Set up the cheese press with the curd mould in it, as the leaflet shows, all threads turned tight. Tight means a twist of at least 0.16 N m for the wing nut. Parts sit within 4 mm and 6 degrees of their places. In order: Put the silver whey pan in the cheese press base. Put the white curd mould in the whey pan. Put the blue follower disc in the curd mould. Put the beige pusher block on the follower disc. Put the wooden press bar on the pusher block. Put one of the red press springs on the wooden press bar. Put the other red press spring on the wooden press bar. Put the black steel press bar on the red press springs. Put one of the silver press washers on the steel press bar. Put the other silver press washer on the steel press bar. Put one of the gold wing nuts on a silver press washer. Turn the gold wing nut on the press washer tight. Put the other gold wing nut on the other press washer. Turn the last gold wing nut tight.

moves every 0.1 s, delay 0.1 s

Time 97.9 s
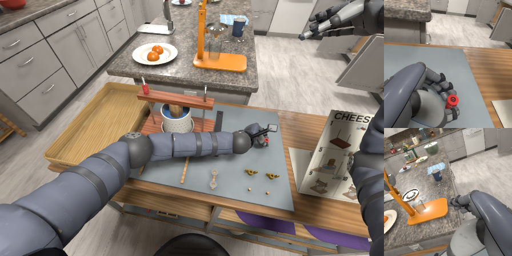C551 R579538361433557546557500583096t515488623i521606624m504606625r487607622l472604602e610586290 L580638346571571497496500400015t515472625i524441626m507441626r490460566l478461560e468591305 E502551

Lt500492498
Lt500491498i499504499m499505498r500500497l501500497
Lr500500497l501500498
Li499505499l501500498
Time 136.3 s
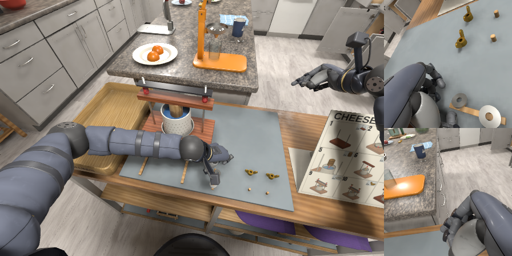C551 R591581363442572538555500583000t521544580i517547624m506543575r490540566l478539560e626594261 L530646320500600500412500453028t516483606i516423608m506457574r490460566l479461559e428585308 E502551

L500495496
L501495495i500501500
L503497496
L505499498
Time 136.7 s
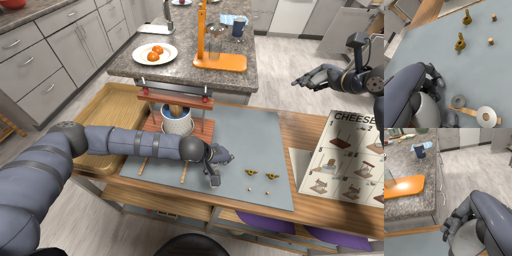C551 R591581363442572538555500583000t521544580i517547624m506543575r490540566l478539560e626594261 L530644318500600500412500453028t516483607i516422608m506457574r490460566l478460559e428584308 E502551

L505500498
L504500499
L504500499
L505500499
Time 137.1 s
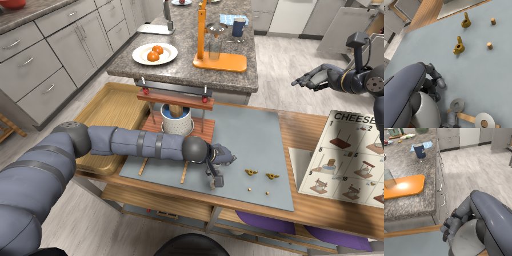C551 R591581363442572538555500583000t521544580i517547624m506543575r490540566l478539560e626594261 L532644318500600500412500453028t516483607i516423608m506457574r490460566l478460559e430585309 E502551

L505501499
L505501499
Lt500499500
hold
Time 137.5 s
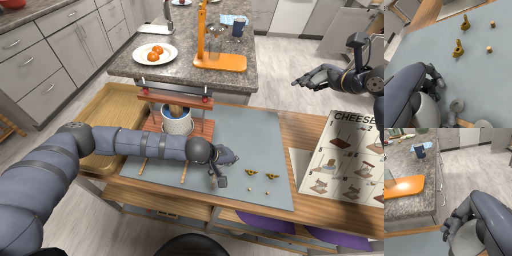C551 R591581363442572538555500583000t521544580i517547624m506543575r490540566l478539560e626594261 L534644317500600500412500453028t516483607i516423608m506457574r490460566l478460559e432585309 E502551

hold
hold
L500500500
L497499499500501500500t500499500i500502499
L491496498t501496500i501504499m500500499r500499498l501500499
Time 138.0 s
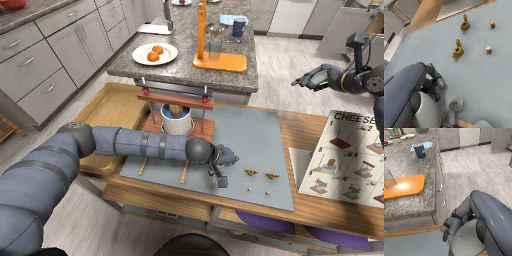C551 R591581363442572538555500583000t521544580i517547624m506543575r490540566l478539560e626594261 L534644317500600500412500453027t516482606i516423608m506457574r490460566l478460559e432585309 E502551

L486493493500504500500t501495499i501505498m500500497r500500497l501500497
L485490483500508500500t501495499i501504499e483489500
L486488476500511500500t500502500i500499501m500500502r500500501l500500501e484486501
L488488474500513500500m500500503e486487501
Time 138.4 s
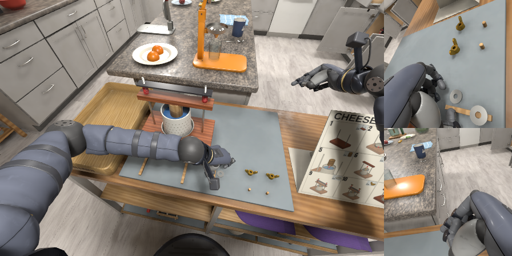C551 R591581363442572538555500583000t521544580i517547624m506543575r490540566l478539560e626594261 L529642313500600500409500459020t517478606i517428606m506456571r490460564l479460557e427583309 E502551

L490490477500512500500e489489501
L493492483500510500500r500500501
L495495489499506500500l500501501
L498497495499503500500
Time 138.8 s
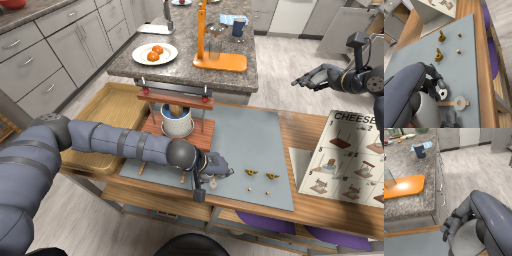C551 R591581363442572538555500583000t521544580i517547624m506543575r490540566l478539560e626594261 L525637304500600500403500475025t517481606i517426608m506456574r490460566l479460559e422578309 E502551

hold
hold
hold
L500507500t500499500i500502499
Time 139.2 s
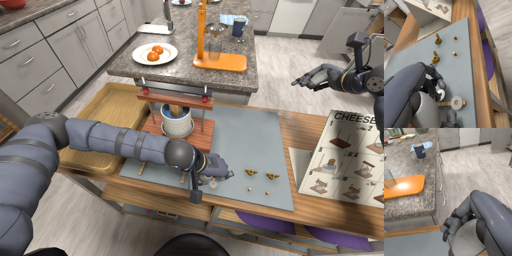C551 R591581363442572538555500583000t521544580i517547624m506543575r490540566l478539560e626594261 L524636302500600499402500478025t517481606i517426608m506456574r490460566l478461560e421577309 E502551

L500513500t500496500i500504499m500500498r500499498l501499498
L500515500t500499500i500501500m499500500r500499500l501500500
L500515500t500497499i500503499m500500499r500500499l501500499
L500512500t500501500i500501500m500500501r500500501l500500501
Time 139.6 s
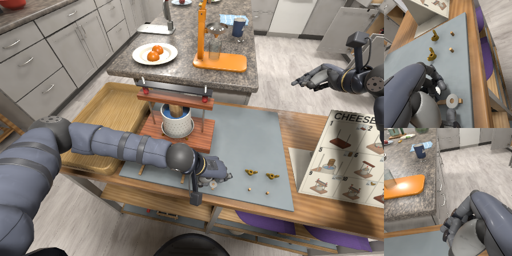C551 R591581363442572538555500583000t521544580i517547624m506543575r490540566l478539560e626594261 L524642302500600499402500478021t517479606i517428607m506456573r490459565l479461559e422579308 E502551

L500508500t500498499i500503499m500500499r500500499l500500499
L500505500t500501501i500498501m500500501r500500501l500500501
hold
hold
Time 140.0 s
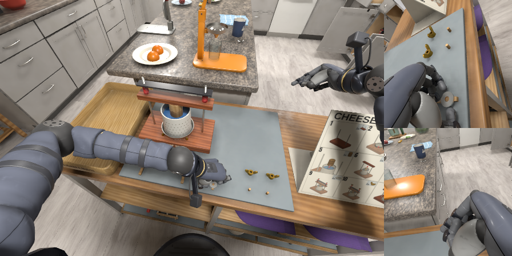C551 R591581363442572538555500583000t521544580i517547624m506543575r490540566l478539560e626594261 L524645302500600499402500478020t517478606i517429607m506457574r490460566l479461559e422582307 E502551

hold
Lt500496500i500504500
Lt500495500i500505500
Li500505500
Lt501497500i501505500
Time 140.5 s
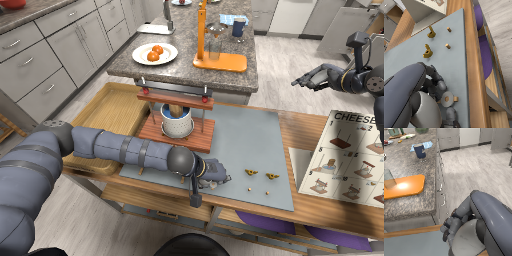C551 R591581363442572538555500583000t521544580i517547624m506543575r490540566l478539560e626594261 L524645303500600499402500478017t517476607i517431608m506456574r490460566l479461560e422582307 E502551

Li501505500
Lt501498500i501505500
Lt500498500i500505500
Lt500501499i500501499
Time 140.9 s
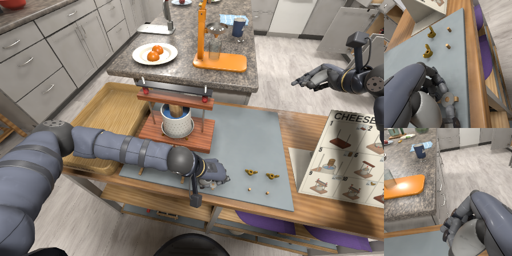C551 R591581363442572538555500583000t521544580i517547624m506543575r490540566l478539560e626594261 L524645303500600499402500478012t518473607i518436608m506456574r490460566l479461560e422582307 E502551

Lt500499498i500502498m500500499r500500499l500500499
Lt500496498i501504498m500500497r500500497l501500497
hold
Lt500496499m500500497r500500497
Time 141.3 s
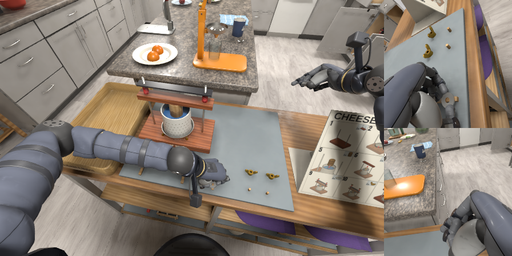C551 R591581363442572538555500583000t521544580i517547624m506543575r490540566l478539560e626594261 L524645303500600499402500478010t517472606i518438607m506456573r490460565l479461559e422582307 E502551

Li500504499m500500497r500500497l501500497
Lm500500497
Lm500500497r500500497
Lm500500497r500500497l500500498
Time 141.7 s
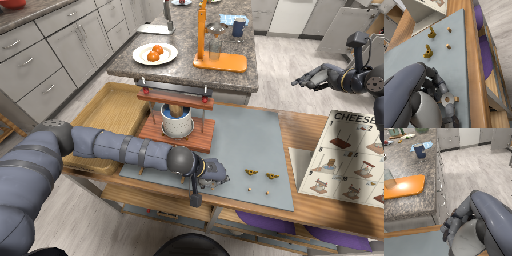C551 R591581363442572538555500583000t521544580i517547624m506543575r490540566l478539560e626594261 L524645303500600499402500478009t518471607i518438607m506456569r490460561l479461555e422582307 E502551

L500500500
L500498500m500500497r500499497l500499498
L500495500
L500493499
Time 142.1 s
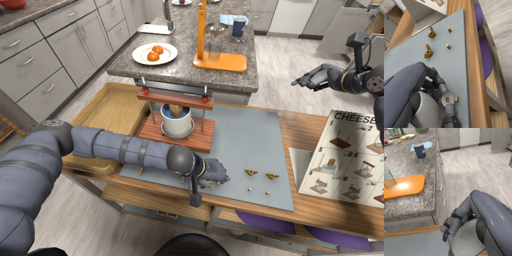C551 R591581363442572538555500583000t521544580i517547624m506543575r490540566l478539560e626594261 L524644303500600499402500478009t518471607i518438607m506456566r490460559l479461553e422581307 E502551

L500495499m500499498r500499499l500499499
hold
hold
Lr499499499l500499499
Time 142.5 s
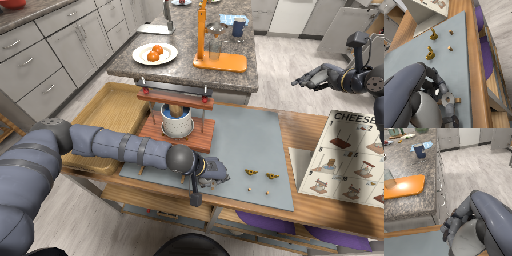C551 R591581363442572538555500583000t521544580i517547624m506543575r490540566l478539560e626594261 L524642302500600499402500478009t518471607i518438607m506455563r490459557l479459551e422581308 E502551

L500499500
L498492501501499500500
L494483504
L487475510500498501500
L480470515499496502500e482472502
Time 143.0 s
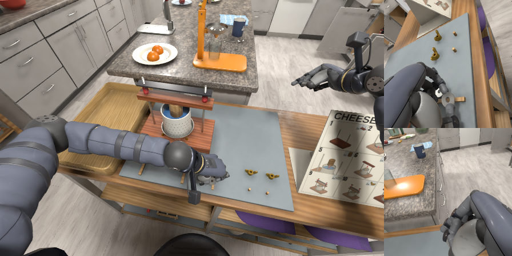C551 R591581363442572538555500583000t521544580i517547624m506543575r490540566l478539560e626594261 L522637304500600500403500477009t518471607i518438607m506455563r490458556l478458551e420578308 E502551

L475467519499495502500e477468499
L472465521500495502500e475469495
L471465523500494502500e474471492
L471467524499493502500e477471491
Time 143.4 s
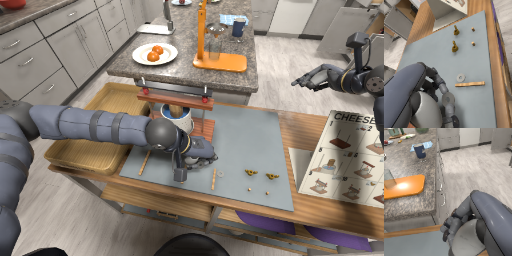C551 R591581363442572538555500583000t521544580i517547624m506543575r490540566l478539560e626594261 L511623312497600500405497469009t518471607i518438607m506455563r490458556l478458551e411566307 E502551

L471467525499493503500e479474490
L471467526499492503500e481476489
L472468527499491503500
L472469527499491503500
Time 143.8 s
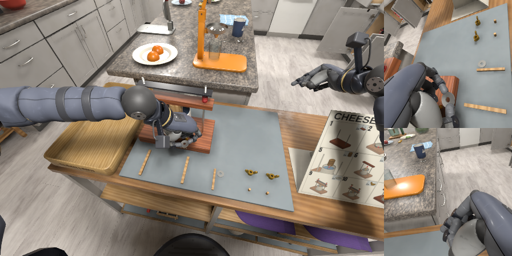C551 R591581363442572538555500583000t521544580i517547624m506543575r490540566l478539560e626594261 L498608324494600498409494458009t518471607i518438607m506455563r490458556l478458551e401554303 E502551

L472468528500491504500
L471469529500490504500
L472470529499489504500
L472471530499488504500
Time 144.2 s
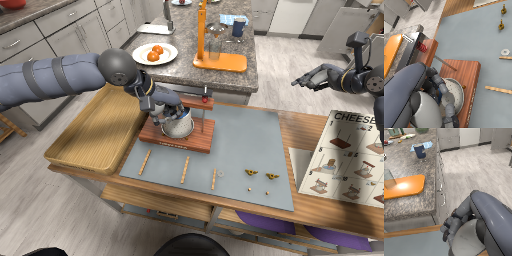C551 R591581363442572538555500583000t521544580i517547624m506543575r490540566l478539560e626594261 L485594336489599496417489445009t518471607i518438607m506455563r490458556l478458551e395547298 E502551

L472471531499488504500
L472472532499488505500
L472473533500487505500e504483501
L473476534500486505500
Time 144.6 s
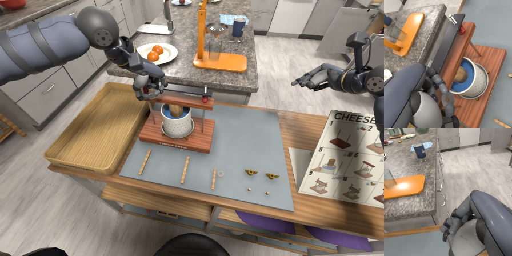C551 R591581363442572538555500583000t521544580i517547624m506543575r490540566l478539560e626594261 L473582350484598491430483431009t518471607i518438607m506455563r490458556l478458551e395541297 E502551

L474481533499487505500
L477488531499488505500
L484499523500490504500
L491509513500493503500
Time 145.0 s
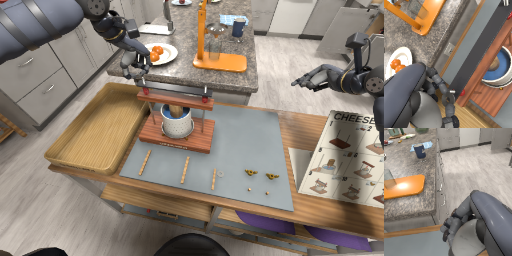C551 R591581363442572538555500583000t521544580i517547624m506543575r490540566l478539560e626594261 L462575363480597487446477419009t518471607i518438607m506455563r490458556l478458551e398536299 E502551

L496508505
hold
L500500499501500500500
hold
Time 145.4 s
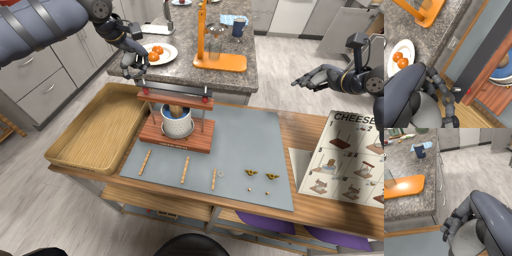C551 R591581363442572538555500583000t521544580i517547624m506543575r490540566l478539560e626594261 L460577366478597486450476417009t518471607i518438607m506455563r490458556l478458551e399536300 E502551

hold
L505500501
L509500502500500499500
L510499502
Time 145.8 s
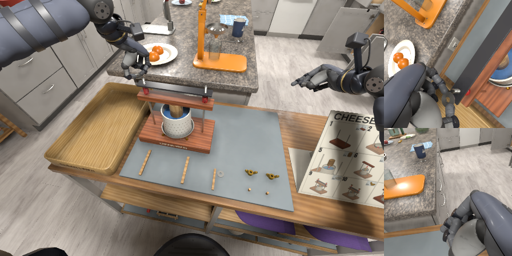C551 R591581363442572538555500583000t521544580i517547624m506543575r490540566l478539560e626594261 L462577366479597486450477417009t518471607i518438607m506455563r490458556l478458551e399536300 E502551

L509500502
L505502501
L502504500
L500504500
